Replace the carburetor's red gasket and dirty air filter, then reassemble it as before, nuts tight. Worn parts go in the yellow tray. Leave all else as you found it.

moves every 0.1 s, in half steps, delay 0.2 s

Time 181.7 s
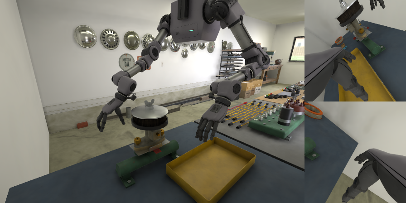C517 R449582418500600500417500444096t515488623i526605624m505606625r484606622l460602603e497495500 L562582398500600500583500556096t515512623i526395624m505394625r484394622l460398603e644508457

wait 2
Lr501511501l500502501
Lr504542494l505524507
Lr505563467l511553495
Lr503550447l512560467
Lr501522458l507538454
Lr500504480l501510466
Lr500501493l499498485
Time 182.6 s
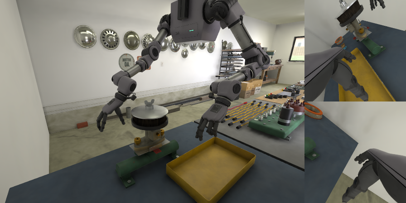C517 R449582418500600500417500444096t515488623i526605624m505606625r484606622l460602603e497495500 L562582398500600500583500556096t515512623i526395624m505394625r489458590l472452597e644508457

Lr500500495l500499494
Lr500499496
Rr501490501l500498501
Rr504458494l505476507 Ll500500499
Rr505437467l511447495
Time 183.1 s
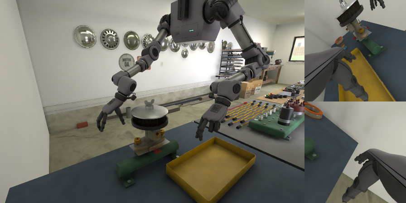C517 R449582418500600500417500444096t515488623i526605624m505606625r484606622l460602603e497495500 L562582398500600500583500556096t515512623i526395624m505394625r489461567l473462561e644508457

Rr503450447l512440467
Rr501478458l507462454
Rr500496480l501490466
Rr500499493l499502485
Rr500500495l500501494
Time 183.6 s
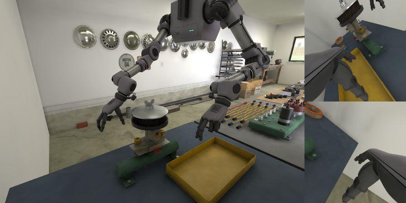C517 R449582418500600500417500444096t515488623i526605624m505606625r489540575l474536576e497495500 L562582398500600500583500556096t515512623i526395624m505394625r489460566l473462560e644508457

Rr500501496
R494500500498500502500
R486502502496498508500l500500499
R476502505494496512500
R468502507493494518500
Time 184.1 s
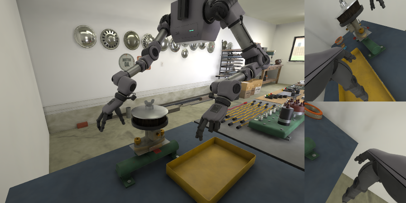C517 R449582418499600499417499444096t515488623i526605624m505606625r489540566l473537560e497495501 L562582398500600500583500556096t515512623i526395624m505394625r489460566l473462560e644508457

R458500509491492522500
R456500512489490526500
R452498514487486532500
R453496518485482537500
R457494522485478539500
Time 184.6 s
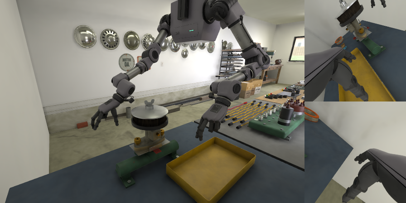C517 R439582420482598492423481439096t515488623i526605624m505606625r489540566l473538560e497499505 L562582398500600500583500556096t515512623i526395624m505394625r489460566l473462560e644508457

R463490525485476541500
R471484525486470545500
R483480529486464545500
R495470526483460543500
R505448524477454541500
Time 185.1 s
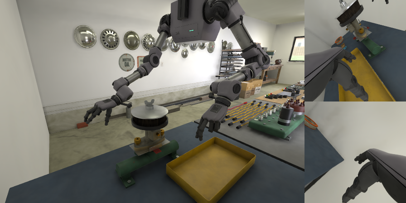C517 R427579425453584472450449430096t515488623i526605624m505606625r489540566l473538560e499507514 L562582398500600500583500556096t515512623i526395624m505394625r489460566l473462560e644508457

R514422514473450531500
R522408507475450517500
R526406509482452505500
R531418521494456496500
R533432535508458492500
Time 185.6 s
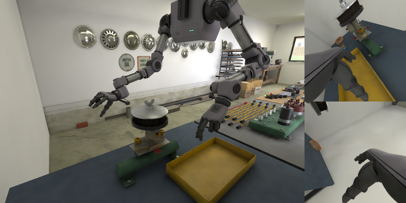C517 R429562428449558436499426433096t515488623i526605624m505606625r489540566l473538560e503515527 L562582398500600500583500556096t515512623i526395624m505394625r489460566l473462560e644508457

R532446551520464487500
R526456563529474485500
R519466575537484483500
R513470588543496478500
R505470598545510478500
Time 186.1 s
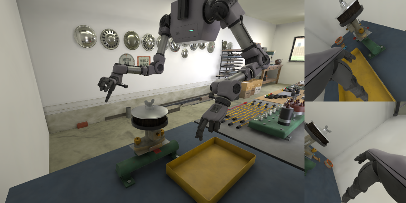C517 R438546439478568430517432428096t515488623i526605624m505606625r489540566l473538560e509520534 L562582398500600500583500556096t515512623i526395624m505394625r489460566l473462560e644508457

R502468604545522478500
R500466608543532478500
R500460610541540479500
R500456612537548479500
R502454608529554483500
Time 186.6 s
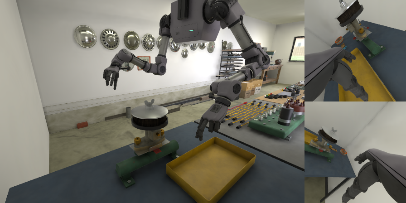C517 R440539466489593464497464407096t515488623i526605624m505606625r489540566l473538560e514522541 L562582398500600500583500556096t515512623i526395624m505394625r489460566l473462560e644508457

R508454602523556485500
R511454594520554487500
R511456586516552489500
R513462576510548492500
R514466564506544494500
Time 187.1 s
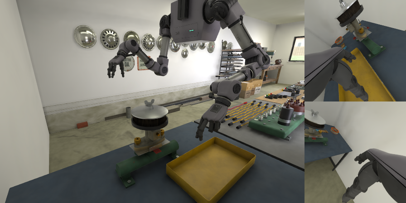C517 R442527496495600493449492415096t515488623i526605624m505606625r489540566l473538560e517524547 L562582398500600500583500556096t515512623i526395624m505394625r489460566l473462560e644508457

R514470552504536496500
R511478540502528496500
R509486528502520498500
R505490516502512498500
hold
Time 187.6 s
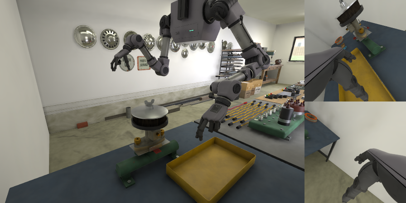C517 R446519513499600499420499439096t515488623i526605624m505606625r489540566l473538560e520525550 L562582398500600500583500556096t515512623i526395624m505394625r489460566l473462560e644508457

hold
hold
hold
hold
L492486500t500497501i500502501m500503500
L480468503t500494501i499506501m500506500
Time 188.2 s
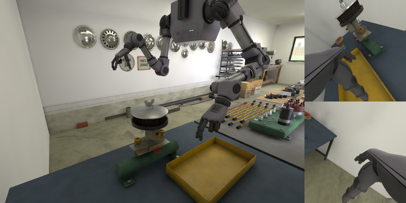C517 R447517515500600500417500444096t515488623i526605624m505606625r489540566l473538560e519525550 L562582398500600500583500556096t515512623i526395624m505394625r489460566l473462560e644508457

L466446503t500491501i499509501m500509500
L454428506t500490500i499510500m500510500
L448414508t500490500i499510500m500511500
L444410508t500490500i499510500m500511500
L444408508t500489500i499510500m500511500
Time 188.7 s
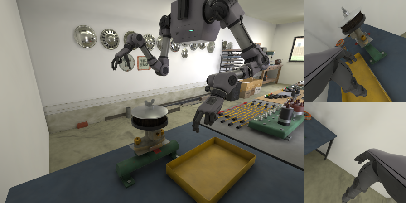C517 R447517515500600500417500444096t515488623i526605624m505606625r489540566l473538560e519525550 L556571399500600500583500556084t515503624i525405626m505403625r489460566l473462560e642509457

R500500500 L442406508t500489500i499510500m500511500
L444410508t500489500i499510500m500511500
L442408508t500495500i500502500m500502500
L440406508t501479497i499510499m500509498r500499498l500500498
L442406508t500501500i500503500m500502500r500499500l500500499
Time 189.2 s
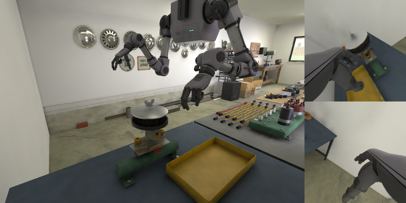C517 R447517515500600500417500444096t515488623i526605624m505606625r489540566l473538560e520525550 L539544401500600500583500556048t515485624i523422626m505422625r489460566l473462560e622520457

L444410506t500501500m500502500r500500501l500500501
L450418506m500499501l500500501
L462438505
L474460505
L488480502
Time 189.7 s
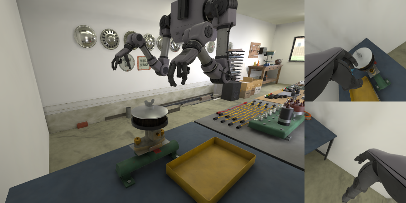C517 R447517515500600500417500444096t515488623i526605624m505606625r489540566l473538560e520525549 L526523403500600500583501556041t515481624i523425626m505425625r489460566l473462559e593525458

L496494500
hold
hold
hold
B500498503
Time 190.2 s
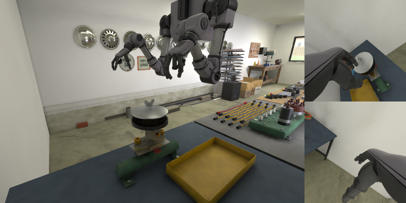C517 R447517515500600500417500444096t515488623i526605624m505606625r489540566l473538560e520525550 L523517403500600500583500556041t515481624i523425626m505425625r489460566l473462559e582525458

B500495508
B499491515
B499487521
B499482527
B499479533
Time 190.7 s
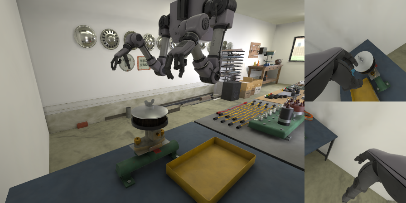C517 R446517513500600500419500441096t515488623i526605624m505606625r489540566l473538560e518525550 L525517404500600500581500559041t515481624i523425626m505425625r489460566l473462559e582525460

B498476539
B498472545
B499469549
B499466553
B499462559
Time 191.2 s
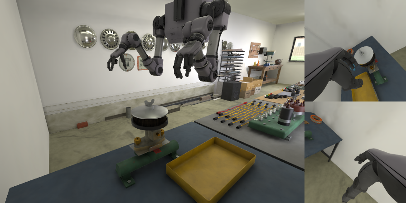C517 R441517507500600501428501431096t515488623i526605624m505606625r489540566l473538560e508525553 L534517410500600500572500569041t515481624i523425626m505425625r489460566l473462559e584525472

B499459564
B499458567
B499455572
B499454573
B499450578
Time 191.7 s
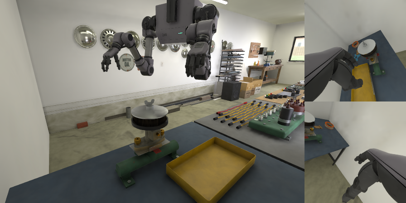C517 R434517495500600501446501416096t515488623i526605624m505606625r489540566l473538560e489525555 L547517422500600500554500584041t515481624i523425626m505425625r489460566l473462559e581525493

B499449580
B499448583
B499446585
B499447584
B500446586
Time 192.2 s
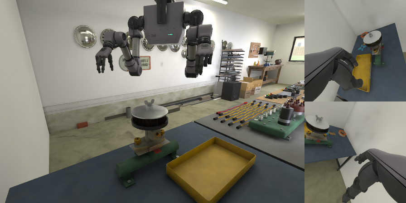C517 R430517477500600501473501404096t515488623i526605624m505606625r489540566l473538560e466525551 L560517441500600500527500596041t515481624i523425626m505425625r489460566l473462559e572525518

B500445587
B499444587
B499444588
B500446586
B500446586
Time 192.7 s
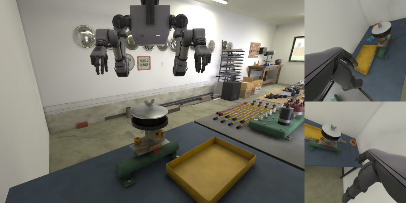C517 R431517458500600501505501400096t515488623i526605624m505606625r489540566l473538560e442525539 L566517464500600500495500600041t515481624i523425626m505425625r489460566l473462559e553525542

B499447583
B499449581
B499451578
B499452576
B499455572
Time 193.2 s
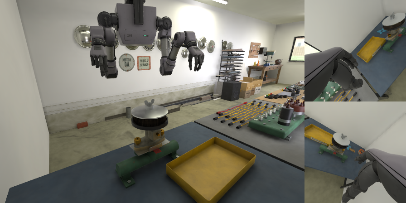C517 R439517441499600501535501406096t515488623i526605624m505606625r489540566l473538560e424525521 L565517488500600500465500594041t515481624i523425626m505425625r489460566l473462559e529525558

B499458567
B499459565
B499462559
B499465555
B499468550
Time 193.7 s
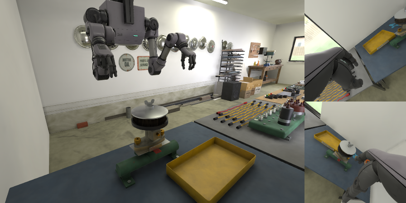C517 R449517428499600500558501419096t515488623i526605624m505606625r489540566l473538560e414525502 L559517507500600500442500582041t515481624i523425626m505425625r489460566l473462559e505525565

B498472545
B498475540
B499478535
B499483527
B499486522
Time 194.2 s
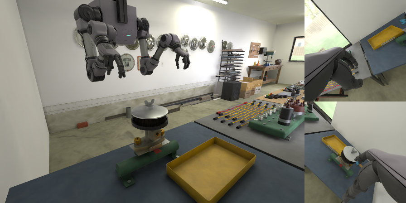C517 R457517422499600500571501430096t515488623i526605624m505606625r489540566l473538560e410525487 L552517518500600500429500570041t515481624i523425626m505425625r489460566l473462559e488525566

B499490516
B500494510
hold
hold
hold
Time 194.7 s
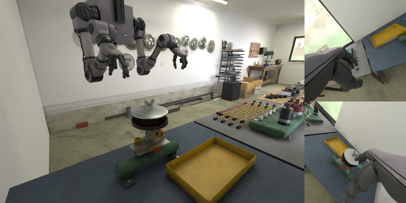C517 R461517420500600500576500435096t515488623i526605624m505606625r489540566l473538560e409525481 L549517522500600500425500566041t515481624i523425626m505425625r489460566l473462559e481525565

hold
hold
E492500
E470499
E438498
E405497
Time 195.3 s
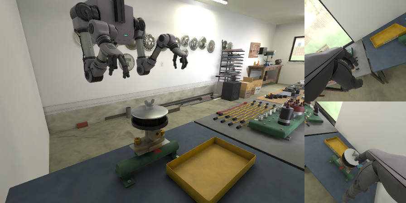C517 R461517420500600500576500434096t515488623i526605624m505606625r489540566l473538560e409525481 L549517522500600500425500566041t515481624i523425626m505425625r489460566l473462559e481525565

E379497
E365496
E367496
E383497
E413498
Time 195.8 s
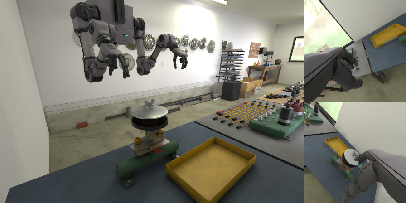C517 R461517420500600500576500434096t515488623i526605624m505606625r489540566l473538560e409525481 L549517522500600500425500566041t515481624i523425626m505425625r489460566l473462559e481525565

E449499
hold
hold
hold
hold
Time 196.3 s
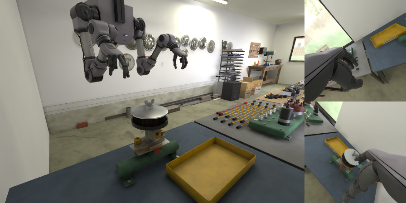C517 R461517420500600500576500434096t515488623i526605624m505606625r489540566l473538560e409525481 L549517522500600500425500566041t515481624i523425626m505425625r489460566l473462559e481525565

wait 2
R500502500 L500502500
R500514500e500514500 L500514500e500514500
R500530500e500532500 L500530500e500532500
R500544500e500542500 L500544500e500542500
R500548500e497544503 L500548500e497544503
R500544500e500542500 L500544500e498542501
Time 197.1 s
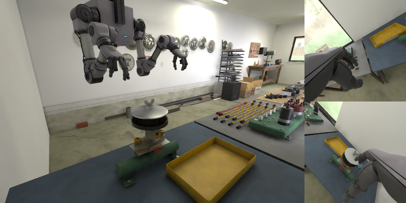C517 R461522420500600500576500434096t515488623i526605624m505606625r489540566l473538560e408530481 L549522522500600500425500566041t515481624i523425626m505425625r489460566l473462559e481530565

R500530500e505536496 L500530500e505536496
Re506518495 Le506518495
hold
L500500500
hold
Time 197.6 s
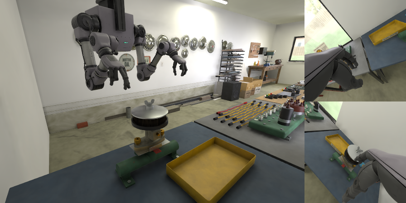C517 R461530420500600500576500434096t515488623i526605624m505606625r489540566l473538560e409537481 L549530522500600500425500566041t515481624i523425626m505425625r489460566l473462559e481537565

hold
R511496488500506500500t500502501i500498501m500498500
R526490475500512500500t500505501i499495501m500494500
R548482455500516500500t500508501i499492501m500491500
R565476441500516500500t500510501i499491500m500490500
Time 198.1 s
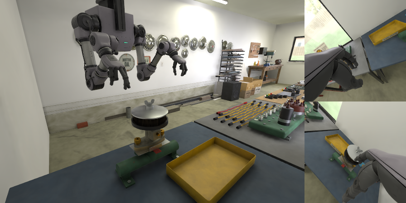C517 R461529419500600500575500433096t515488623i526605625m505606625r489540566l473538560e410537481 L549530522500600500425500566041t515481624i523425626m505425625r489460566l473462559e481537565

R578472432500516500500t500510500i499490500m500490500
R581472429497514500500t500511500i499490500m500489500 L500500500
R580474430497512500500t500511500i499490500m500489500
R580476433499512498500t500511500i499490500m500489500
R572482440499512498500t500511500i499489500m500489500
